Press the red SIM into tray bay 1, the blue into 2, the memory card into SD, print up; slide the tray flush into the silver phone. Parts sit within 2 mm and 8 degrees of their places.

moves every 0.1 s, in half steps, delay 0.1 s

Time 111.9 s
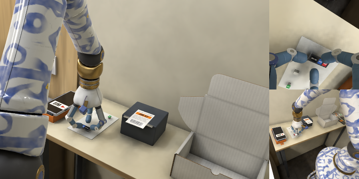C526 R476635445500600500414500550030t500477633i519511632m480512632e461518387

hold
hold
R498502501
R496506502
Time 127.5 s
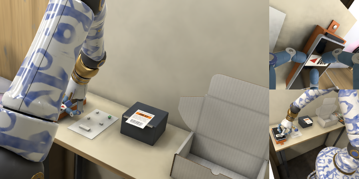C526 R451631466460588524424453545032t500476633i520512632m479512633e475522389

R517488489497498495500t500492500i508504501m493504500
R517480489493500490500t500488505i512507508m488507507
R519470489490500485500t500484513i515509514m487507513
R526460485489500481500t500487513i512507512m490506511
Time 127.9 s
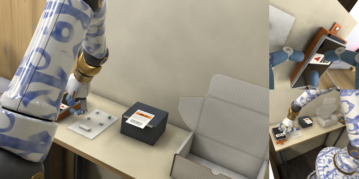C526 R455628463464591521422458546052t500467636i530517638m470517637e472519386

R530458483487500477500t500492507m493504506
R529462482487500477500
R524480486489500483500
R518498491491500486500t500499500
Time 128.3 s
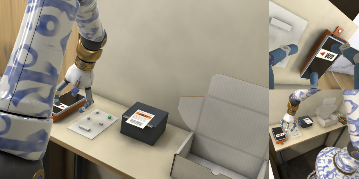C526 R461620459478597513416474549074t500456646i539523647m461523646e466516383

R509504496
hold
hold
R502500499
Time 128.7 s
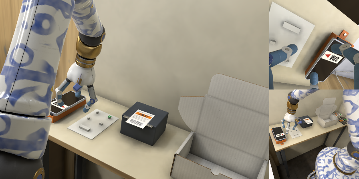C526 R463620458482598510416479549074t500455646i539523647m461523646e466516384

hold
hold
hold
hold
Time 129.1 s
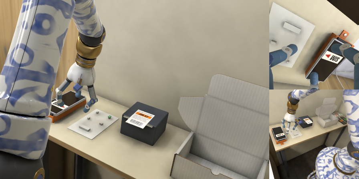C526 R463620458482598510416479549074t500455646i539523647m461523646e466516384

hold
hold
hold
hold
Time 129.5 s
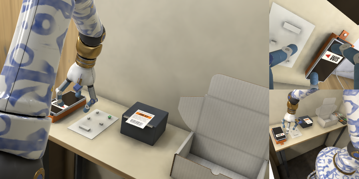C526 R463620458482598510415479549074t500455646i539523647m461523646e466516384

done
